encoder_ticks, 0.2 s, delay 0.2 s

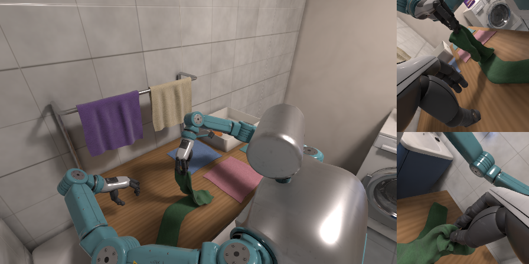R joints 99 17 -64 86 111 -78 -37, 482 39 203, -4 15 -99, -27 95 15, 0, tips 16 35 125, 21 50 126, 3 51 127. L joints 89 35 -47 53 111 -103 -77, 591 238 143, -4 -23 -97, 17 96 -24, 46, tips 15 -16 124, 21 -77 125, 4 -77 125. Torso joints 186. Base. Camera 30 456 762, 57 -64 -51, -75 -66 -1
3176,2245,1321,3022,3313,1164,1625,0,16,35,125,21,50,126,3,51,127,3064,2443,1509,2649,3310,877,1172,46,15,-16,124,21,-77,125,4,-77,125,186,0,0,2048

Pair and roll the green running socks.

3155,2198,1296,3007,3281,1185,1617,0,16,49,121,20,41,122,4,45,123,3064,2443,1509,2649,3310,877,1172,47,15,-16,125,21,-78,125,4,-77,125,186,0,0,2048
